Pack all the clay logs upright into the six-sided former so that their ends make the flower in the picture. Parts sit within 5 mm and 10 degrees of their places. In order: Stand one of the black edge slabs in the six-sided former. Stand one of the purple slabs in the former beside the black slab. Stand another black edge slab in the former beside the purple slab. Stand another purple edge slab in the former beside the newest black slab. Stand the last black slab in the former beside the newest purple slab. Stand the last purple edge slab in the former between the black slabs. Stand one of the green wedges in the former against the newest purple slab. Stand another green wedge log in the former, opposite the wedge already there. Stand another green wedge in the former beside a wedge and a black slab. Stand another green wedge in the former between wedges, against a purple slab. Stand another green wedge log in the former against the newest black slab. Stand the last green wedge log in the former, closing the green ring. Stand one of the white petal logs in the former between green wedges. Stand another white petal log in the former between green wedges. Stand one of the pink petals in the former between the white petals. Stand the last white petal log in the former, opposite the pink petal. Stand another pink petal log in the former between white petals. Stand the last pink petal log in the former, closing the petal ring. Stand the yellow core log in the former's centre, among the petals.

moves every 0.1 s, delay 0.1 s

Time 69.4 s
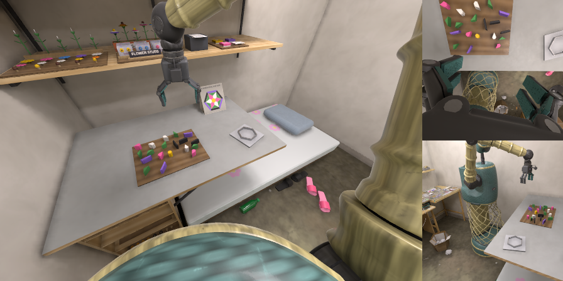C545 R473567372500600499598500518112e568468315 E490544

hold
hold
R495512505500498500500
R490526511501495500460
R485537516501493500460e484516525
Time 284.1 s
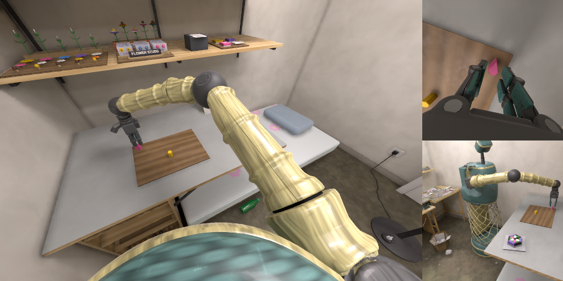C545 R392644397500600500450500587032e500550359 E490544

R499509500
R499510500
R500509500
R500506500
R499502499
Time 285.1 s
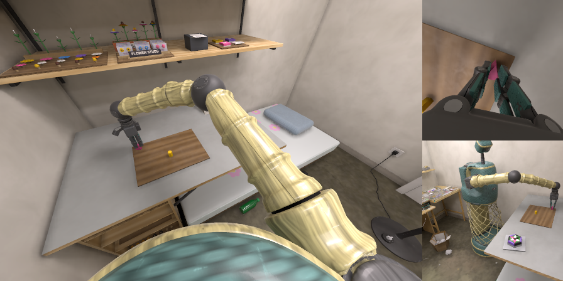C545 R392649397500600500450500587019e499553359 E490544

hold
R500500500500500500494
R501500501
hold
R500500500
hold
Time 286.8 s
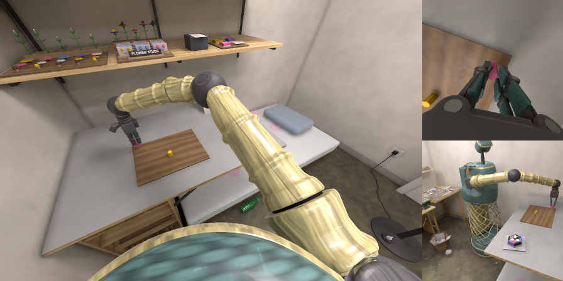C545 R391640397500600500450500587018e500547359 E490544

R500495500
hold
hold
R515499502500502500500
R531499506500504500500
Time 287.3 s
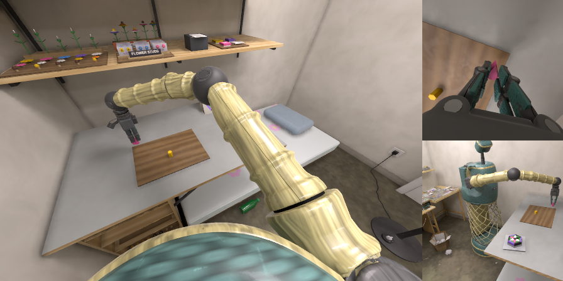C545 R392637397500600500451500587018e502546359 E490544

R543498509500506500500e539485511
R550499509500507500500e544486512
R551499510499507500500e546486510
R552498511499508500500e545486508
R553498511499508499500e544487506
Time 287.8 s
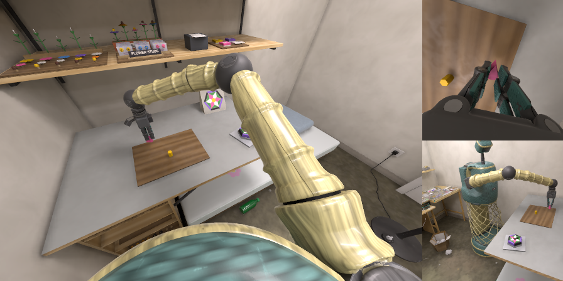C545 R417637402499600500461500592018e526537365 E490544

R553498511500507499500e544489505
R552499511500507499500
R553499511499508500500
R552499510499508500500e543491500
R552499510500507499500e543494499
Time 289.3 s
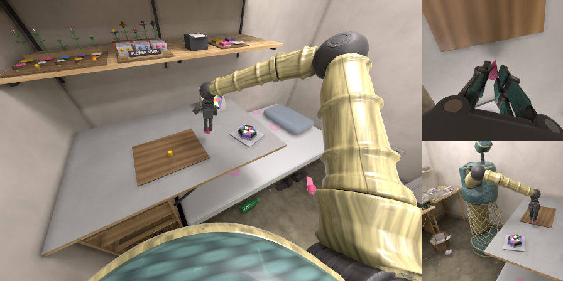C545 R499635419499600500501500600018e590527359 E490544

R552498511500508500500e534502487
R552498510500508500500e533501486
R552499510500507499500e532503486
R551499511500507499500e530503486
R551498510500507499500e529504486
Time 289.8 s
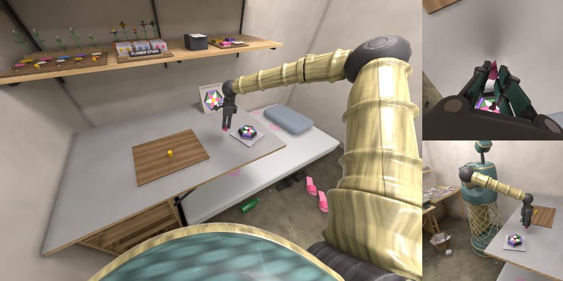C545 R528635424500600500516500599018e609528351 E490544

R551498510500507499500e528504485
R547501508500507500500e524505487
R539503507500506500500e519505490
R525506505500504499500e511505495
R512509503500502499500
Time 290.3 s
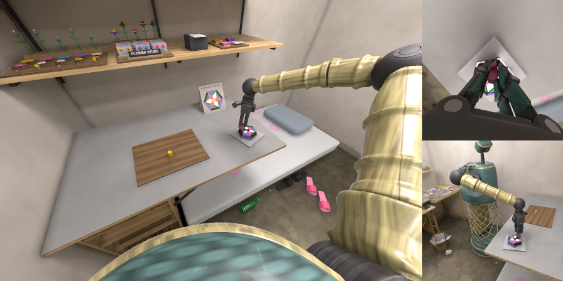C545 R553635429499600500528500596018e624531344 E490544

R503507501
R500503500
hold
hold
hold
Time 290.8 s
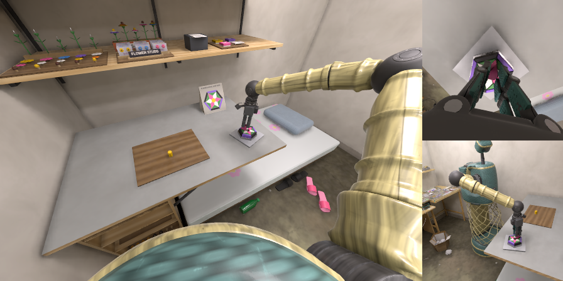C545 R557638430500600500530500595018e625532344 E490544

R498499500
hold
R499501500
R500503500501500500500
R500505500
R500506499
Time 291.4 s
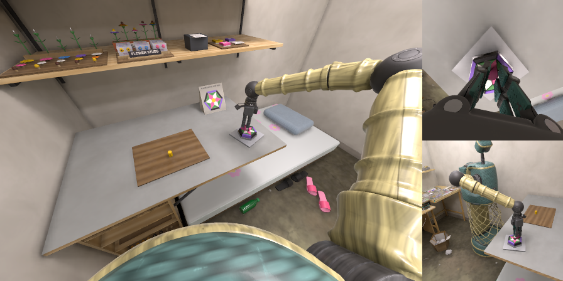C545 R557639430500600501530499595018e624533344 E490544

R499508499
R499510499
R498512500
R499512500
R499508499
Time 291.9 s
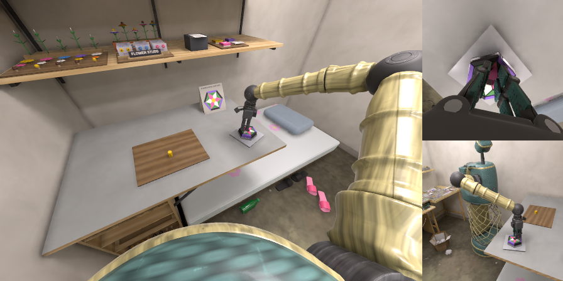C545 R556645431500600501530499595018e623534346 E490544

R500504499
R499501499
hold
hold
R499500499500500500510
R499500499500500500505
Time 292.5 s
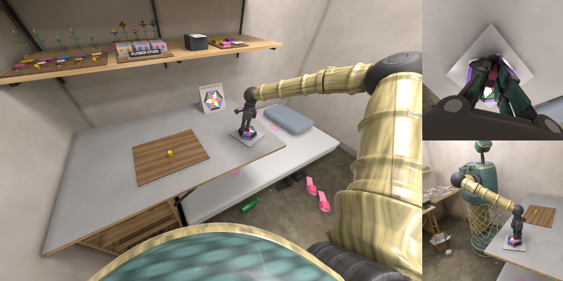C545 R556647430500600501530499595018e623535346 E490544

hold
hold
R501501501
hold
hold
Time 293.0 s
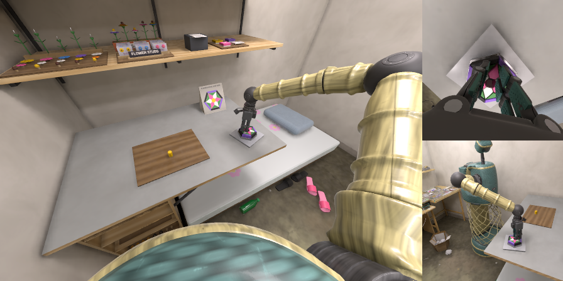C545 R556646430500600501530499595024e623535346 E490544

R491493496e500499499
R479487491499501500508
R465488485
R453493481500501500500e480488508
R448498479500502500500e477490510
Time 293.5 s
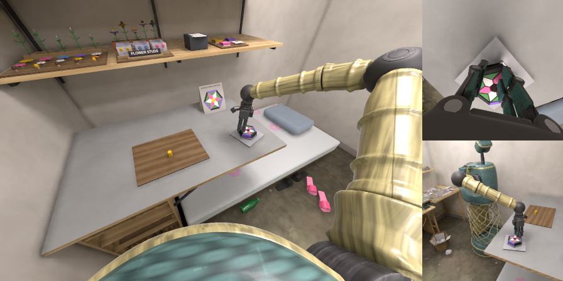C545 R545642426500600500531500595032e617531348 E490544

R450499479e474491511
R450499479500502501500e472491511
R449499478500502501500e470491511
R449499479e468492511
R448499479500501500500e466493511
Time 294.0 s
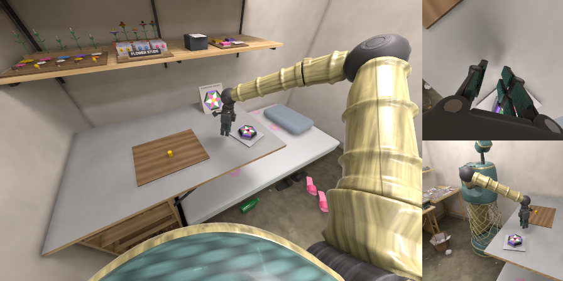C545 R521642415500600500534500594032e605527353 E490544

R449499479500502500500e465493510
R450500478500502501500e464493509
R450499479500502501500e464494508
R450499479e462495508
R450499479499501500500e461496507
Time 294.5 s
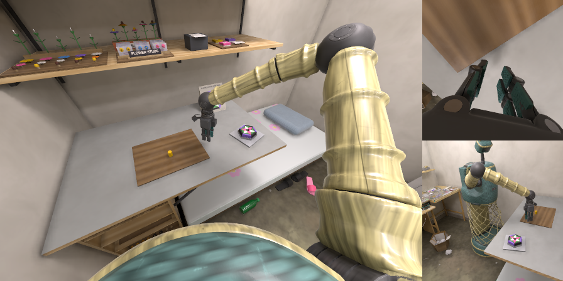C545 R491642403500600501538499593032e581522359 E490544

R450499479499502501500e461497506
R451499479500502501500e461497505
R451499479500502501500e459498504
R449500478e457499502
R451500479500502500500e458500501
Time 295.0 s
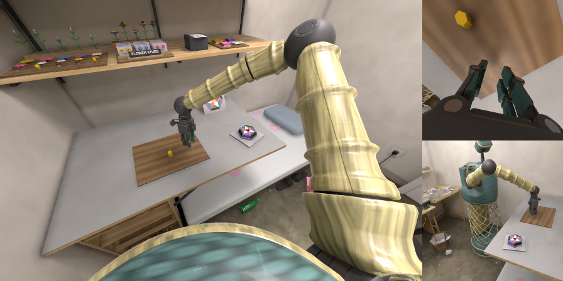C545 R466642393500600500540500592032e563520361 E490544

R455500481e462501500
R462501484500501501500e467502500
R472505487500501501500e475504500
R483506493
R493506497
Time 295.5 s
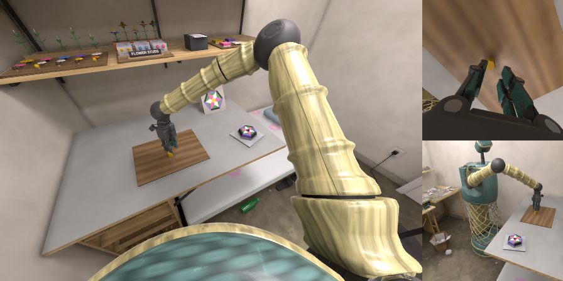C545 R444643383500600500543500590032e543521361 E490544

R498503499
hold
hold
hold
R500501500
R502501501
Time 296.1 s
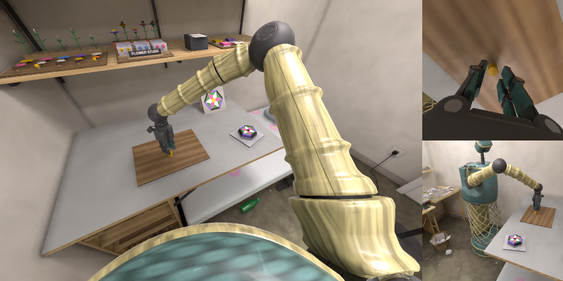C545 R442644383500600500543500590032e541522362 E490544

R502501501
hold
hold
hold
R500505500
R499509500
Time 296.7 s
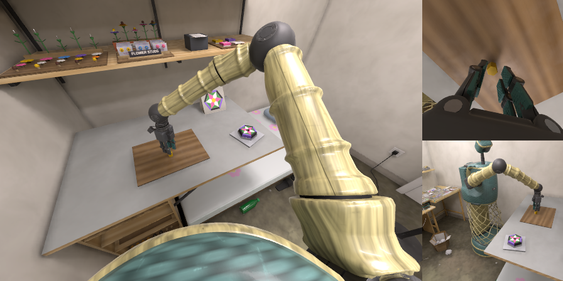C545 R443645383500600500543500590032e541522362 E490544

R499511500
R500509500500501500500
R501505500
R500502500
hold
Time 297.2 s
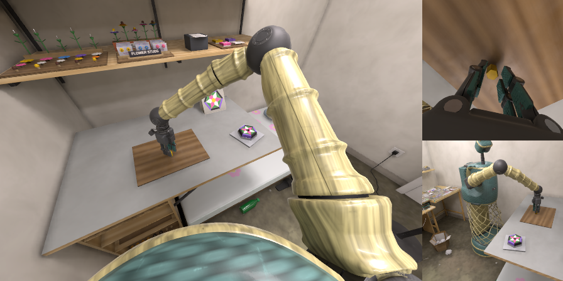C545 R443649383500600500544500590032e540524362 E490544

R499500500500500500483
hold
hold
hold
hold
R500500500500500500494
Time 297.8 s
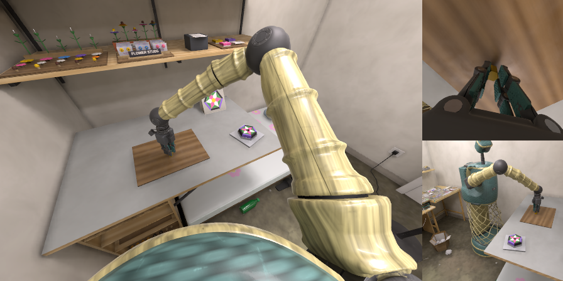C545 R442649383500600500544500590019e539524362 E490544

hold
R501500500
hold
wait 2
R499499499
hold
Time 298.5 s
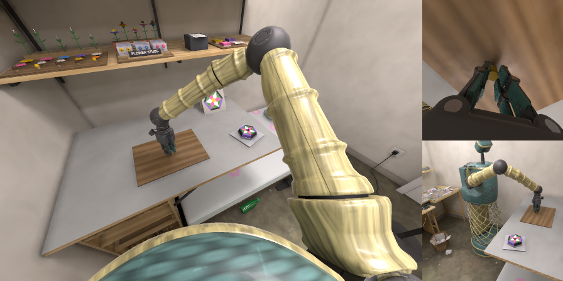C545 R443649383500600500544500590019e540524362 E490544

hold
hold
R500489500e504497499
R500479500e507492497
R500472500e507488495
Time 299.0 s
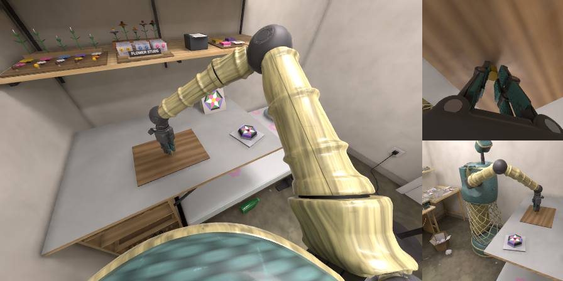C545 R443645383500600500544500590019e541522362 E490544

R499473499e506488495
R499483500
hold
hold
hold
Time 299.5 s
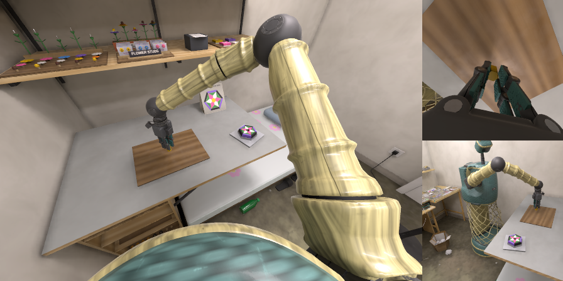C545 R442637383500600500543500590019e543519360 E490544

hold
R515499505500499500500
R532499512
R543498517500498500500e539499501
R548498519e543502501
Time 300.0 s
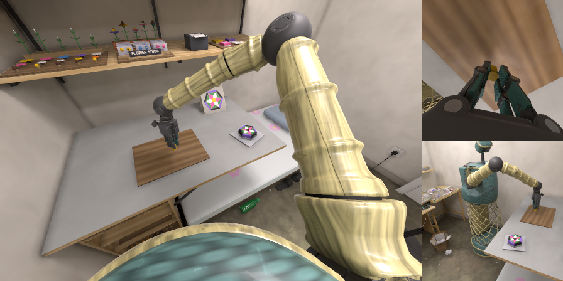C545 R454637387500600500542500591019e553518360 E490544

R550499520500498499500e545501499
R551498520500497499500e544501497
R552498520e543501495
R553498520500498499500e543502494
R552499520500498499500e542503493
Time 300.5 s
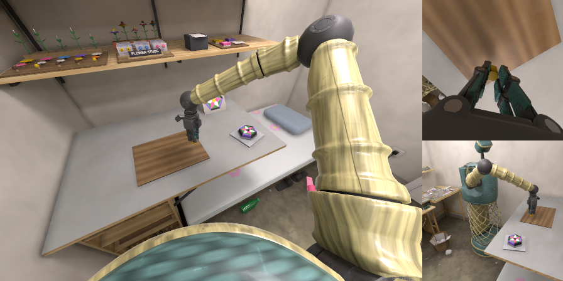C545 R482636398500600500538500593019e578519359 E490544

R551499520500498500500e541504492
R551499520500498500500e540505490
R551499519500498499500e538506490
R551498520500498499500e537507489
R551498520501498499500e536506488
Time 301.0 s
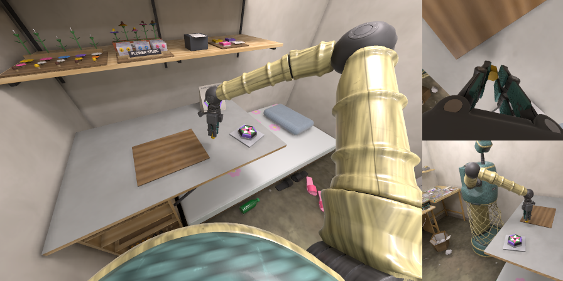C545 R507636408500600500535501594019e596522354 E490544

R551498520501498499500e534507488
R551498520500498499500e532508488
R551499519500498499500e531509487
R551499519500498500500e529509487
R550498520500498500500e526509488
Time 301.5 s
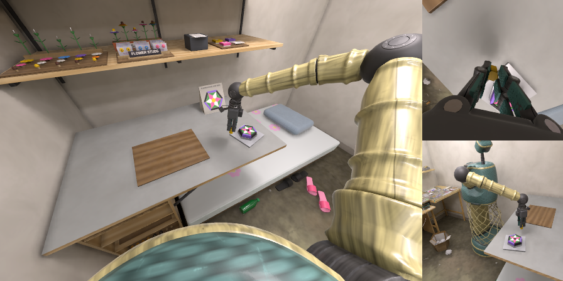C545 R535635419500600500531500595019e615526348 E490544

R550498520500498499500e525510488
R546500518500498499500
R540502515501498499500
R526506510
R514509505
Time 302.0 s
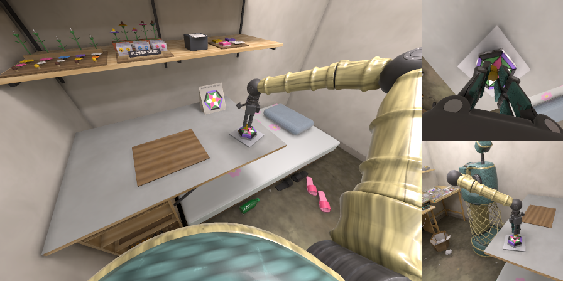C545 R560636429500600500527500596019e628532341 E490544

R505508502
hold
R499500499
hold
R499500500
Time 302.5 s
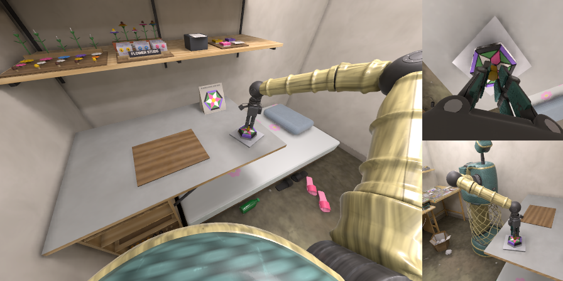C545 R562639429500600500527500596019e628533342 E490544

R498500500
hold
R499499500500499500500
hold
hold
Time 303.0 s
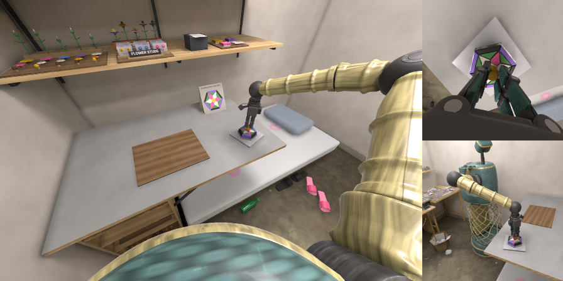C545 R562639429500600500526500597019e628533342 E490544

R499501500
R499502499501499500500
R499504499501498500500e503505500
R500506500
R500508500
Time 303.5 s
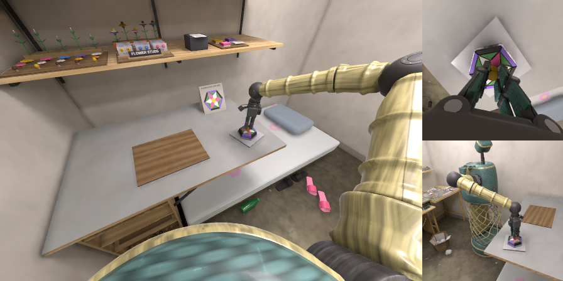C545 R561640429500600501525499597019e629534342 E490544

R500509500
R500510499
R501511499
R500508499
R500504500
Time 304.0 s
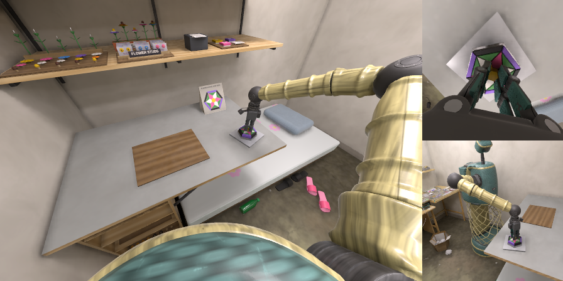C545 R562646429500600501525499597019e628536343 E490544

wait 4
R499499500
hold
hold
hold
R499499500500500500510
R499499500500500500504
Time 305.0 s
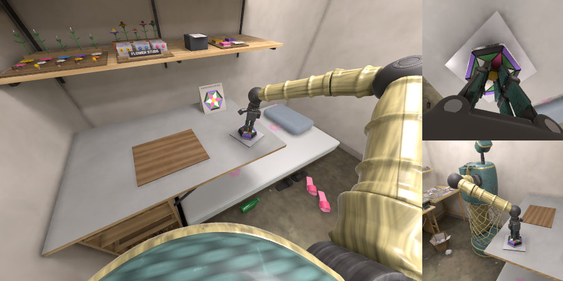C545 R562646429500600501525499597019e628536343 E490544

hold
hold
hold
hold
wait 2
R500490499499500500540
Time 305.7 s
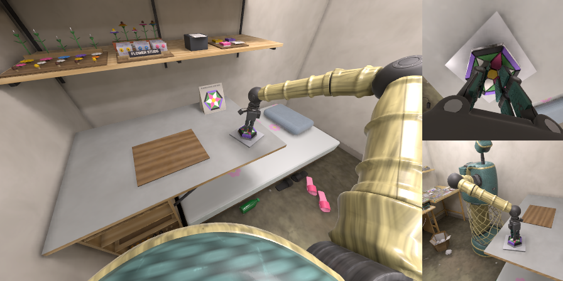C545 R562646429500600501525499597023e628536343 E490544

R500478499499500500540e503494495
R499468500500500500540e504490493
R498464500500500500540e502487493
R498464500499500500540e501486493
R499470499499500500540e501489494
